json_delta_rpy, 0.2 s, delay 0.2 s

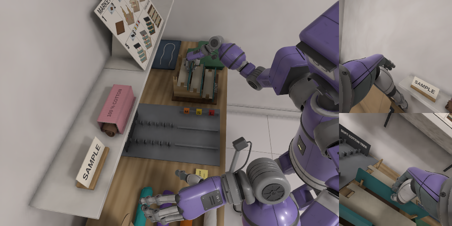R 371 -629 145, 16 0 -99, 97 -20 16, 1, tips 15 37 124, 24 54 125, 6 53 125, -10 43 56. L 551 207 518, 70 -46 -55, -68 -66 -31, 96, tips 15 12 123, 21 -106 124, 4 -106 125, -13 -107 122. Base. Camera 525 405 1026, -1 -63 -77, -100 7 -5

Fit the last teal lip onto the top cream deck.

{"right": {"position": {"x": 0.0, "y": -0.2, "z": 1.2}, "grip": 0.05, "thumb": {"thumb_x": 0.0, "thumb_y": -2.4, "thumb_z": 0.2}, "index": {"index_x": -0.1, "index_y": 2.4, "index_z": -1.6}, "middle": {"middle_x": 0.2, "middle_y": 3.0, "middle_z": 0.0}}}
